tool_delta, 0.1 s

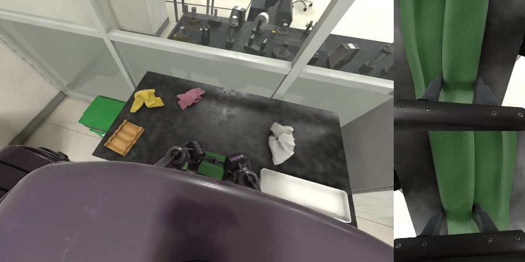R 143 743 150, 0 100 0, 29 0 96, 58. L -7 744 195, 0 100 0, -29 0 -96, 58. Base. Head 15 62. Camera 1558, 0 88 47, 100 0 0

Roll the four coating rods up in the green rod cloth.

R500500499500500500508 L500500499500500500508 B500500500
